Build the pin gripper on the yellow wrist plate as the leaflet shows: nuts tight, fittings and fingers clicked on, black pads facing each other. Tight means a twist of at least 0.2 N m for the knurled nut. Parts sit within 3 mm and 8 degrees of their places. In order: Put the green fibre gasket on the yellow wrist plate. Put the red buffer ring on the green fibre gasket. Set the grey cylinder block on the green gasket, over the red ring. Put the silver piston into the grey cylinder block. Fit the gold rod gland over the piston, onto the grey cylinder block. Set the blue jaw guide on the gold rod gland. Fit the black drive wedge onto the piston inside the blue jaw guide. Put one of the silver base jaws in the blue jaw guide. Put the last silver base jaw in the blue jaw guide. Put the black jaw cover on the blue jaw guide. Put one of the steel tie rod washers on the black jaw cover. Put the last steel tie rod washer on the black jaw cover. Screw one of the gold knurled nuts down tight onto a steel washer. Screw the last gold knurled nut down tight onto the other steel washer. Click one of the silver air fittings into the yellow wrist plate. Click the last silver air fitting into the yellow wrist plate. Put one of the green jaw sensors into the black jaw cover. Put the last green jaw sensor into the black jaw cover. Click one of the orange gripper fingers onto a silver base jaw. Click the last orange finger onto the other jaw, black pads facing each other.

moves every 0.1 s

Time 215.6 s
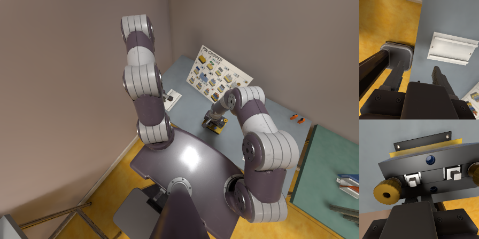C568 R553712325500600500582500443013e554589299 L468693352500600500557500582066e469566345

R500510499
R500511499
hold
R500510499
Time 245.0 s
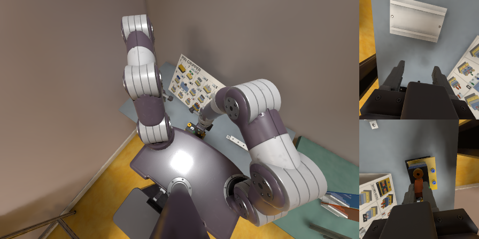C568 R533685306500600500443500418019e540562282 L468693352500600500557500582066e469566345

hold
hold
hold
R499502499
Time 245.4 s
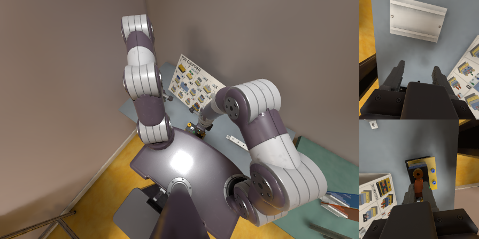C568 R533685307500600500443500418019e540562282 L468693352500600500557500582066e469566345

R498505499
R499506498
R500506498
R500506499
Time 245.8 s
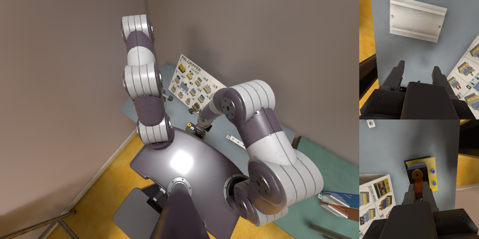C568 R533688306500600499443500418019e539564283 L468693352500600500557500582066e469566345

R500505499
hold
hold
hold
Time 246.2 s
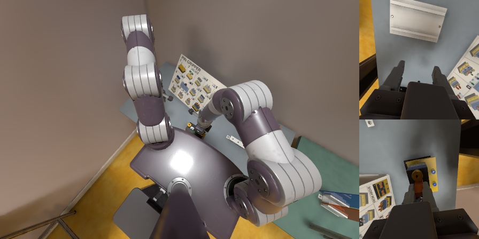C568 R533689306500600500443500418019e539565284 L468693352500600500557500582066e469566345

R501506499
R501511499
R501508498
hold
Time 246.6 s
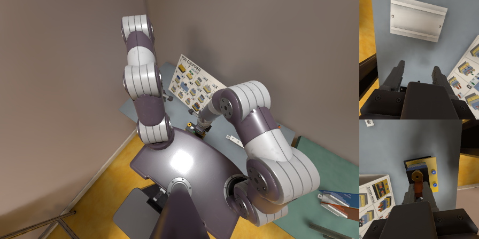C568 R533691307500600500443500418019e539567286 L468693353500600500557500582066e469566346

hold
R501504499
R501500498
R501499498
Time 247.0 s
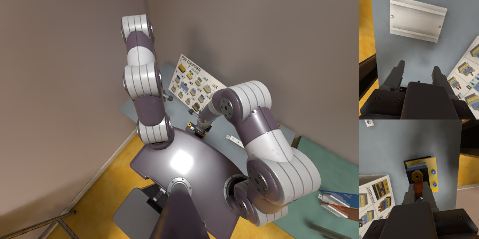C568 R533690306500600500443500418019e539566285 L468693352500600500556500583066e469566345

hold
hold
R500498499
R500497499
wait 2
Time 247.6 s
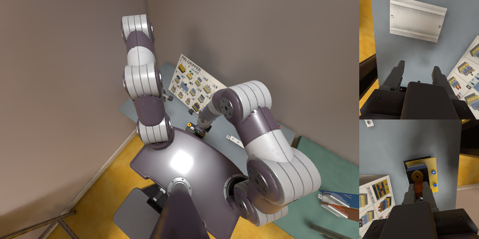C568 R533690306500600500443500418019e539566284 L468693352500600500557500582066e469566345

R500499499
R500500499500500500510
hold
hold
hold
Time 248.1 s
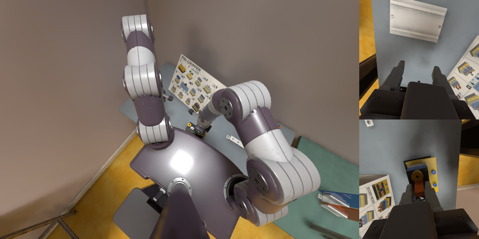C568 R533691307500600499443500418029e539566285 L468693352500600500557500582066e469566345

R501498498
R501488498
R500478498
R500481498
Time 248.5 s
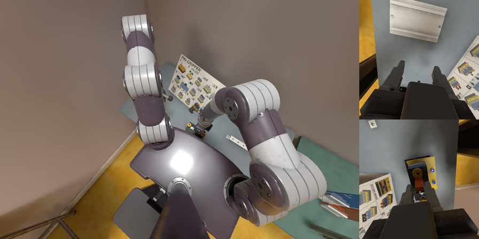C568 R533684306500600500443500418029e540562282 L468693352500600500557500582066e469566345

R500489498
R501495499500500500500
hold
R500500499
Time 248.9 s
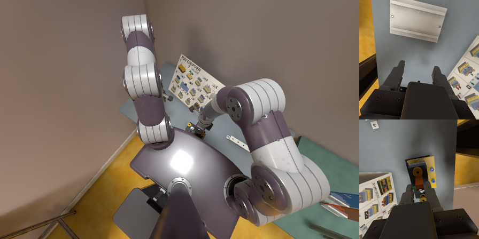C568 R533683307500600500443500418029e540560281 L468693352500600500557500582066e469566345

hold
hold
hold
B503497500
B513490500
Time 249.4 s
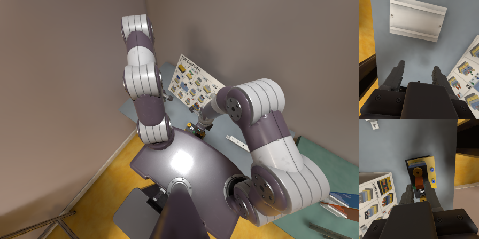C568 R533683307500600500443500418029e541560281 L468693353501600500557500583066e470566345

B525481500
B531475500
B529476499
B521484499
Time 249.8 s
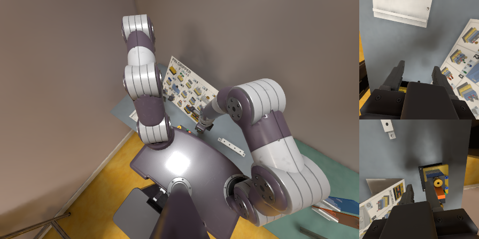C568 R532683306499600500443499418029e536560280 L467693352500600500557500582066e465566343

hold
hold
hold
hold
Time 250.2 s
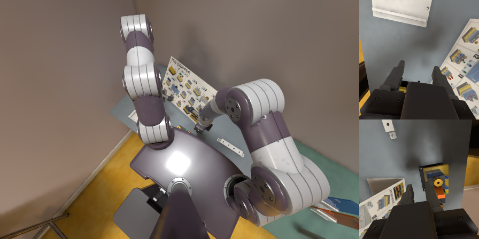C568 R533682306501600500443500418029e542560281 L468693352501600500556499583066e471566345

hold
hold
hold
hold
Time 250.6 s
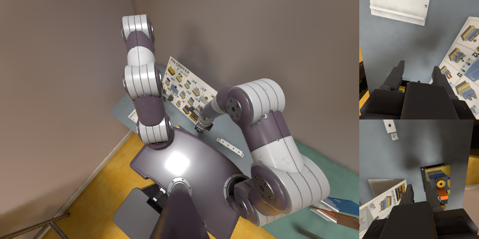C568 R532683306500600500443500418029e539560281 L467693352500600500557500582066e468566345

hold
hold
R519503500500490500505 L501499499
R541508502500479500500
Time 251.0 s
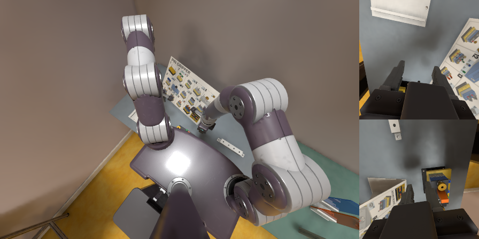C568 R539684307500600500453500412034e543560282 L468693353500600500556500583066e470566345

R556512503500470500500
R566514503500464500500
R570515504501461500500
R571515503501460499500
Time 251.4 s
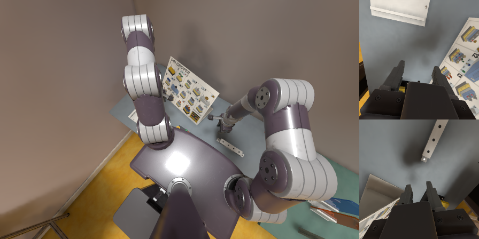C568 R566690309499600500506500400034e561565287 L468693352500600500557500582066e469566345

R570514503501461498500
R571514503500461498500
R572515503500461499500
R572514503500461499500
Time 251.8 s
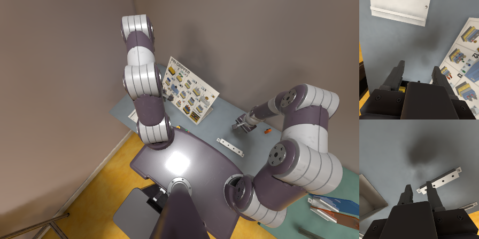C568 R597697311498600500561501421034e583573288 L468693352500600500557500582066e469566345

R571514503501461498500
R572514503501460498500
R571514503500461498500
R571514503500461498500
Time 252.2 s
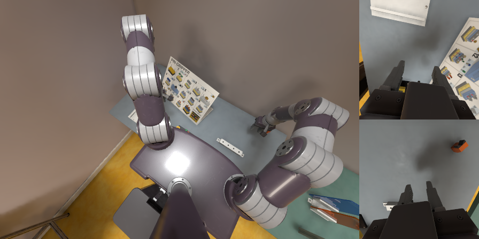C568 R628704312499600499595501470034e602585285 L467693352500600500557500582066e469566345

R571514503501461499500
R568514503501462499500
R556512503500469498500
R542508502500477498500
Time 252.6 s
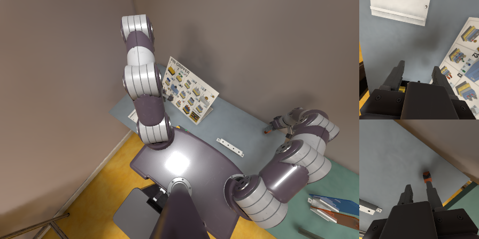C568 R654710314498600499598502520034e614604281 L467693352500600500557500582066e468566345

R522504500501488498500
R507501499501496498500
hold
hold
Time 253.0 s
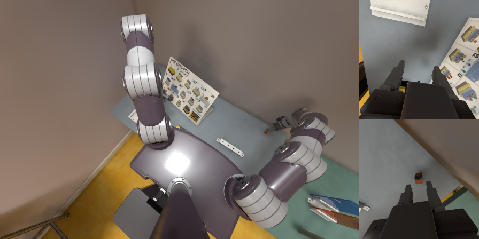C568 R658711314500600500596500527034e616609280 L467693352500600500557500583066e468566345

R499499500
hold
hold
R499499500
hold
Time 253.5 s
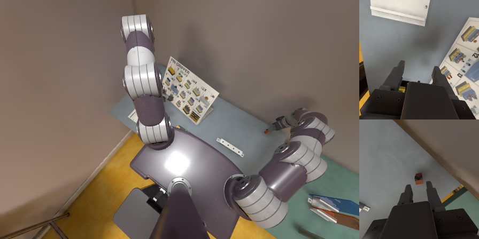C568 R658711314500600500596500527034e616609280 L467693352500600500557500582066e468566345

hold
hold
R500508499500502500500
R501516499500503500500
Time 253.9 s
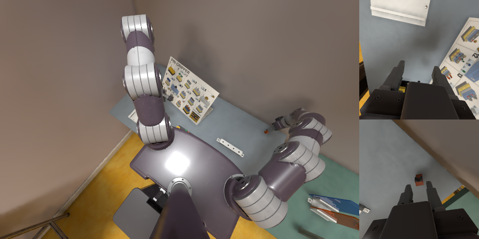C568 R658713314500600499597500526034e616611280 L467693352500600500557500582066e469566345

R501518500500502500500
R500516499
R500513499
R500508499
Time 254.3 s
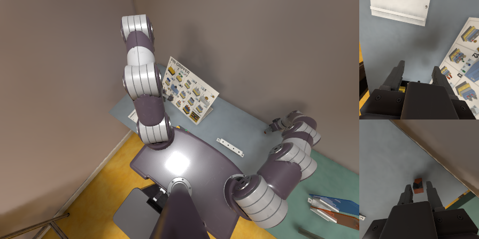C568 R658720314500600499597500524034e615620280 L467693352500600500557500582066e468566345

R499503499
hold
R500499499
R500499499501500500466
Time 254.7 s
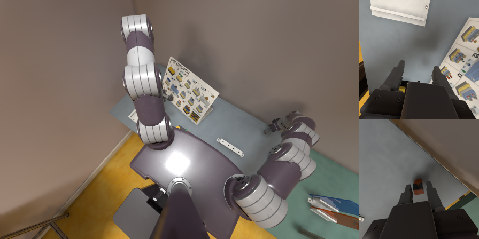C568 R659721314500600500597500524029e615621280 L467693352500600500557500582066e468566345

hold
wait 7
R500499498
hold
hold
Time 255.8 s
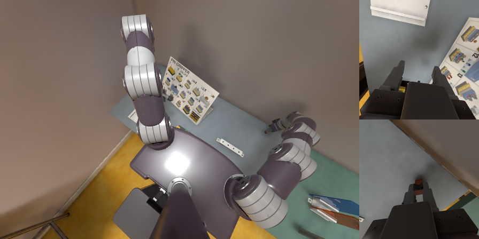C568 R659721314500600500597500524019e616620279 L467693352500600500557500582066e468566345

hold
R499482499
R499465499
R499460499
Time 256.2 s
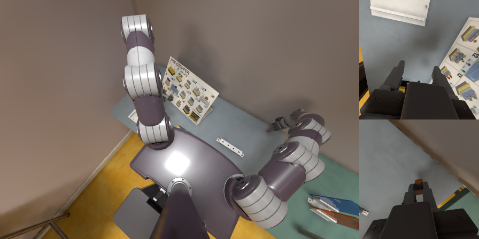C568 R659712314501600501597499524019e616612280 L467693352500600500557500582066e468566345

R498464498
R499478498
hold
hold
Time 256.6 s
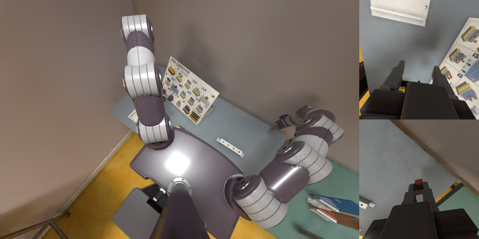C568 R659704314500600500597500524019e616603280 L467693352500600500557500583066e469566345

hold
hold
R499498499 B492505500
B479514499
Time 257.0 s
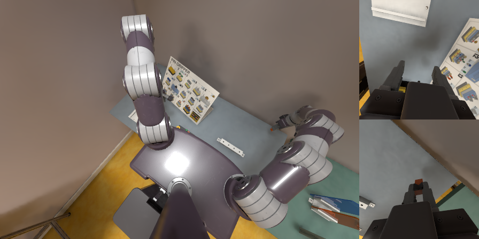C568 R657705313499600500597501524019e615603279 L466693352499600500557501582066e467566344

B470521499
B468523499
B473519499
B484511499
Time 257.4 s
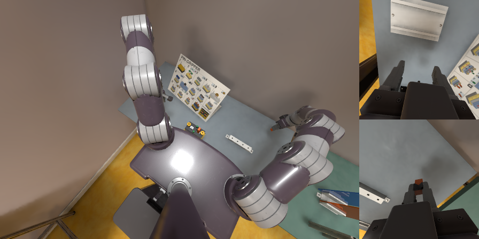C568 R660702315501600500597499524019e621602282 L469693353501600500556499583066e473566347

hold
hold
hold
hold
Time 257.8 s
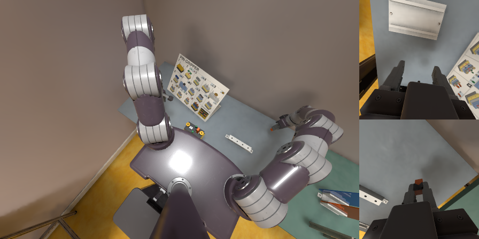C568 R658705314499600500597501524019e614603279 L466693352500600500557500582066e466566344

hold
hold
hold
hold
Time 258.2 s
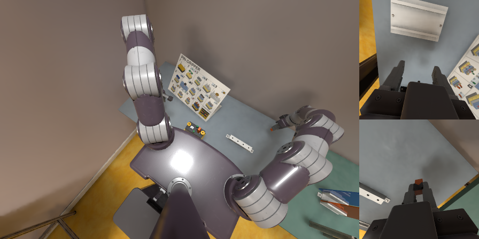C568 R659704314500600500597500524019e617603280 L468693353500600500556500583066e469566345

hold
R483496499500509500500
R463490498500518500500
R447485498500525500500
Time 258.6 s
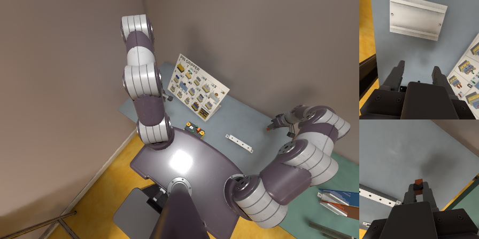C568 R648702314501600501600499506019e612596281 L467693352500600500557500582066e468566345

R437483498500530501500
R433483498500533501500
R432484498500534502500
R433484498500534502500
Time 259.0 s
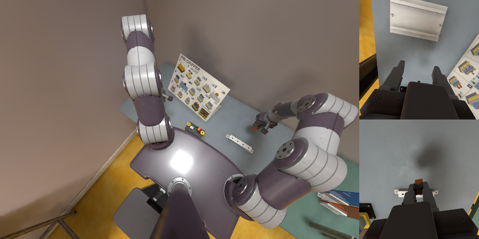C568 R619694314501600501590499456019e598578284 L467693352500600500556500583066e469566345

R433484498500534502500
R432484497500534502500
R432484497499534502500
R433483498499533502500
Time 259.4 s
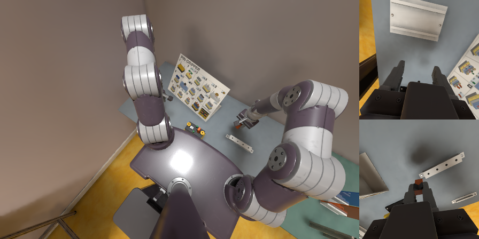C568 R590687314501600500556499417019e580567286 L467693352500600500557500583066e469566345

R433483498500534502500
R433484498500534502500
R433484498500534501500
R433484497500534501500
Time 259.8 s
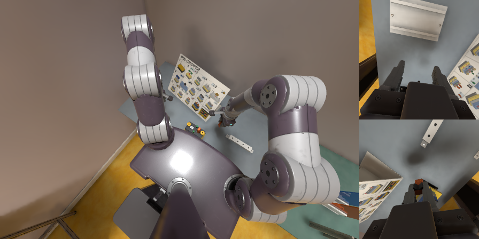C568 R560680314502600500507500400019e560560285 L468693352500600500557500583066e469566345

R433484497500533502500
R433485498500533502500
R435489498500533502500
R445499498500528502500
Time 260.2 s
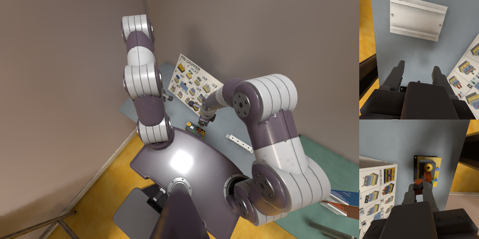C568 R532675314501600500459501409019e543556281 L468693353500600500557500583066e469566345

R459510499500521502500
R475521499500513501500
R488526499500506501500
R496517499501502501500
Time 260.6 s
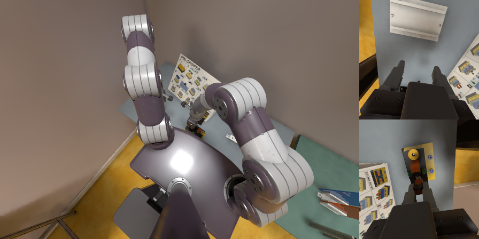C568 R523684314500600499444500417019e535563284 L468693352500600500557500583066e470566345

R499505499
hold
hold
hold
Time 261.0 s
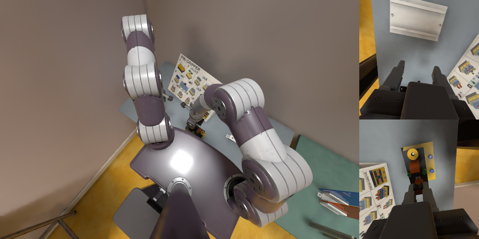C568 R522685314500600500444500417019e534564284 L468693353500600500557500583066e469566345

hold
R500502501
R500504502500501500500
R500503501
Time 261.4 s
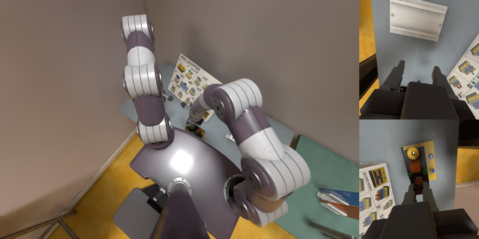C568 R522686315500600500443500418019e534566285 L468693352500600500557500583066e469566345

hold
R500502499
R500505498
R500507498
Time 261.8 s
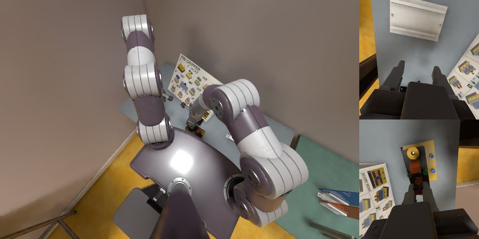C568 R522688315500600500443500418019e533567286 L468693352500600500557500582066e469566345

R500506499
R501503499
hold
hold
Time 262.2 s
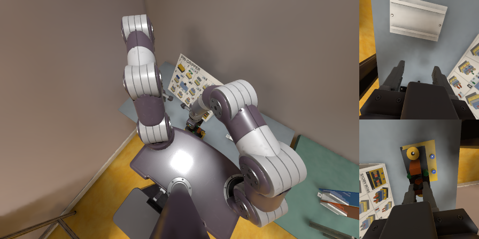C568 R522690315500600500443500418019e533568287 L468693352500600500557500582066e470566345

R500505499
R500510499
R500508499
hold
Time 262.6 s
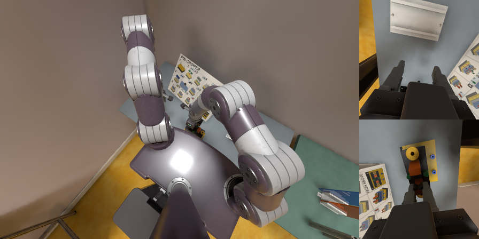C568 R522691316500600500443500418019e533570288 L468693353500600500557500582066e469566346

hold
R501503499
R501500499
R501499499
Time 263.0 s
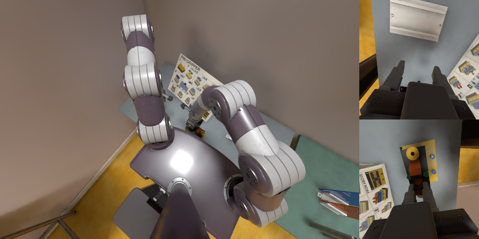C568 R522690315500600500443500418019e533569287 L468693353500600500556500583066e469566345

hold
hold
R500498499
R500497499
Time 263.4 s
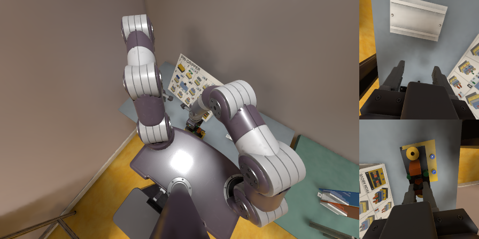C568 R522690315500600500443500418019e533569287 L468693352500600500557500582066e469566345

hold
hold
R500498499
R500500499500500500510
hold
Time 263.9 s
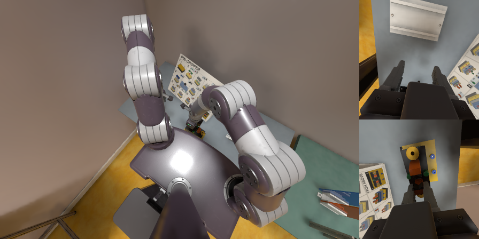C568 R522690315500600500443500418029e533569287 L468693352500600500557500582066e469566345

hold
hold
R501497498
R501485498
R503474497500500500531
